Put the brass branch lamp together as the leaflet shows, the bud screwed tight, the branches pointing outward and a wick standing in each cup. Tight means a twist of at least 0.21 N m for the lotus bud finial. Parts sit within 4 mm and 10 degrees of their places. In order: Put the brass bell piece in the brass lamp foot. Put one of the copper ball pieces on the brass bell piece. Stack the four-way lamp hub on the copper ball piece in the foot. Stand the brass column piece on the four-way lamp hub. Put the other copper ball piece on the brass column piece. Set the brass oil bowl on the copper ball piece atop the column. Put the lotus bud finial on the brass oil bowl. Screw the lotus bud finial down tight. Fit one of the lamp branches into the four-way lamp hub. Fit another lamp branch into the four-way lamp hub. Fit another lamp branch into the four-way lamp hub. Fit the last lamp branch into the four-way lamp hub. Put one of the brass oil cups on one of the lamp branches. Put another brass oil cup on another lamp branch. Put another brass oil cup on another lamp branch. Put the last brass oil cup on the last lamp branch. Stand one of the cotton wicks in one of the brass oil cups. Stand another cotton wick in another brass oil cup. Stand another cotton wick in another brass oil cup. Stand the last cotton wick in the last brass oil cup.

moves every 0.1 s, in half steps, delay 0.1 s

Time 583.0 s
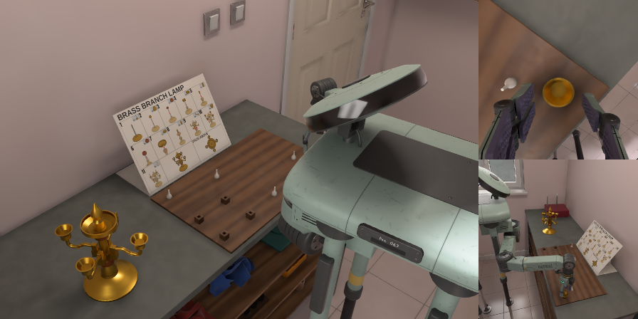C536 R570756614500600500599500490060e609708533

R500532500
R500520500
hold
R500500500
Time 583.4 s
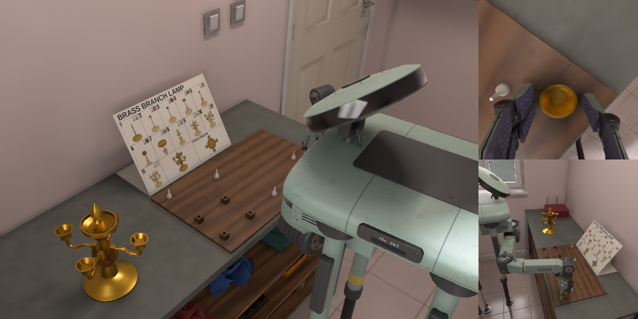C536 R570760614500600500599500489060e609710533

R500500500500500500476
hold
hold
hold
hold
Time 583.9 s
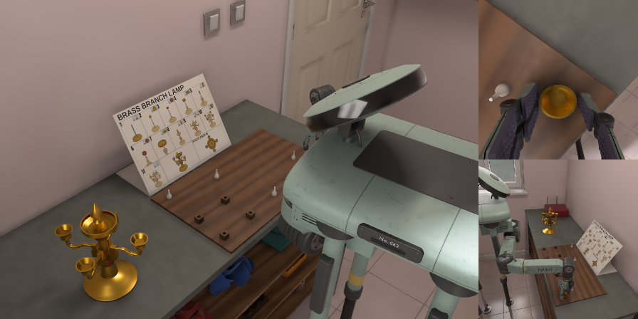C536 R570760614500600500599500489044e609710533

hold
hold
hold
R500498500500500500504
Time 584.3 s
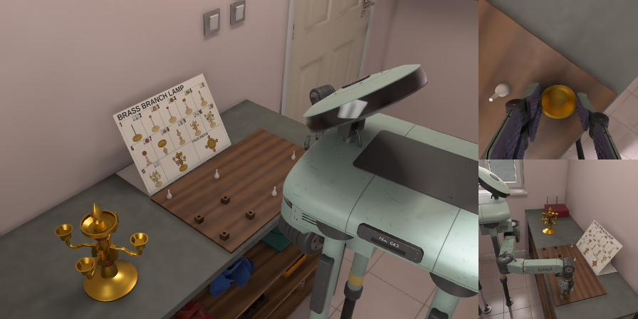C536 R570760614500600500599500489043e609710533

hold
hold
R500500500
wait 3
R499486498
R493472495
R475464482
R453464466
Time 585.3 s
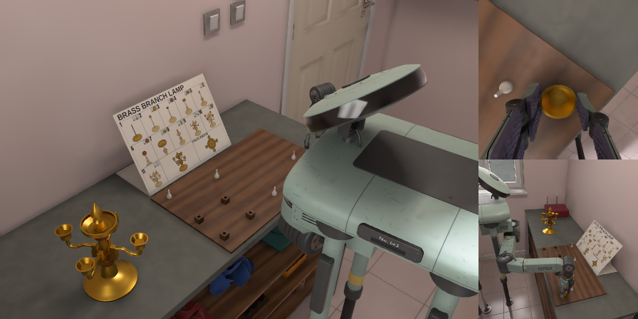C536 R569756613500600500599500489043e609707533

R428464451
R407464437
R397468430
R394472427
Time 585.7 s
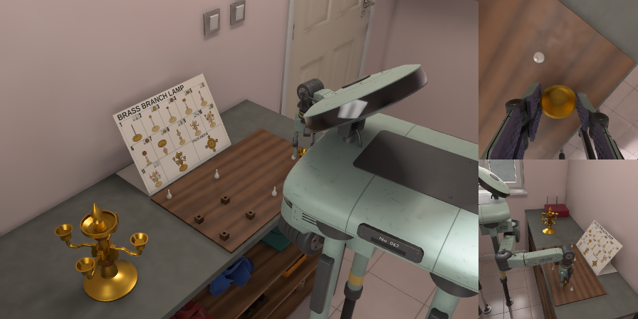C536 R552749601500600501599500489043e609703533

R394476427
R393474426
R393474426
R391474427498502501500
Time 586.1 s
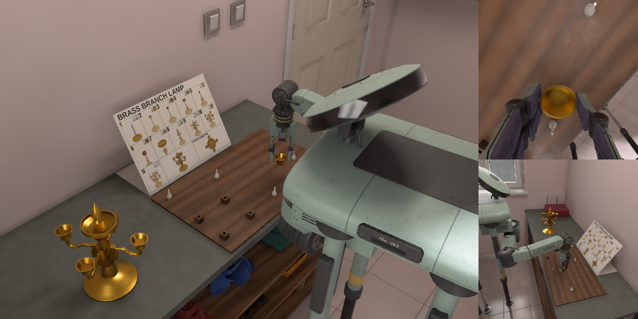C536 R529743585500600501599500489043e603698537

R391476427
R394476427
R390474425e432460537
R393474428e425458535
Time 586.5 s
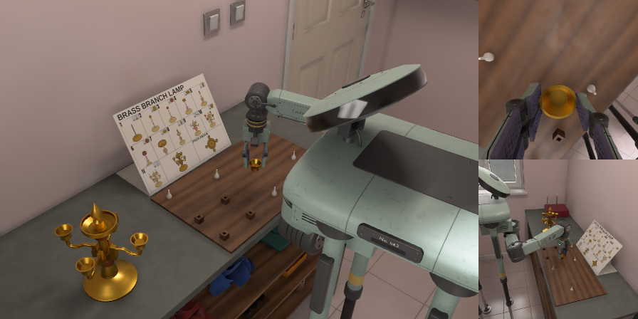C536 R506738569501600501599499488043e590690545

R391474427e416460534
R394476427e411462531
R394476427e402488538
R393474428498502501500e392498539
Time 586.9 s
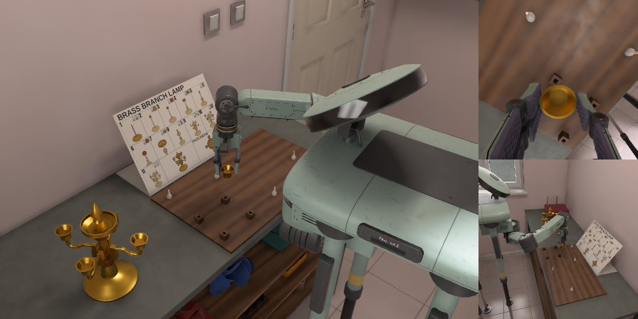C536 R484732553501600501599499488043e570683552

R390474425
R391474427e382488518
R393476426e377498512
R394476427e378490498
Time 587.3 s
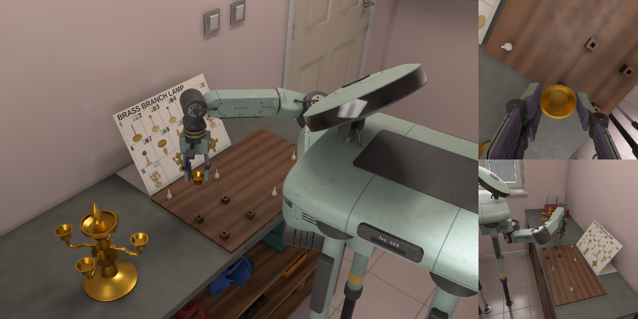C536 R460727536501600500599499487043e543681556

R395476429e380490488
R394474427e374506484
R393478426e375502472
R393480426500502503500
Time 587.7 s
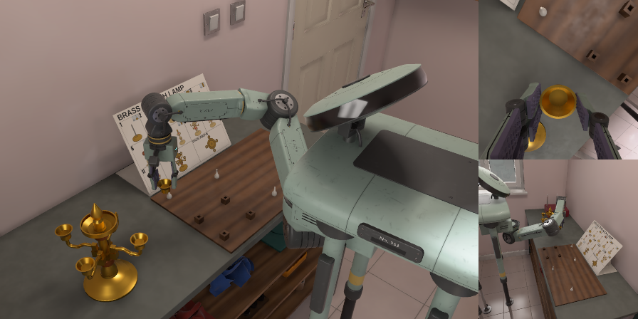C536 R437721520501600500599499487043e515680552

R405486431
R419490438
R440498454
R463504471
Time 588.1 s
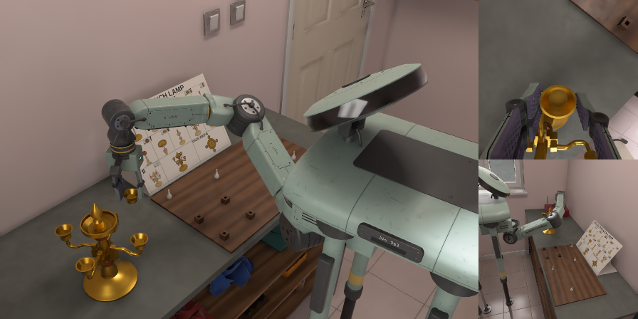C536 R418719505501600500599499486043e497678541

R484504487
hold
R500500500
hold
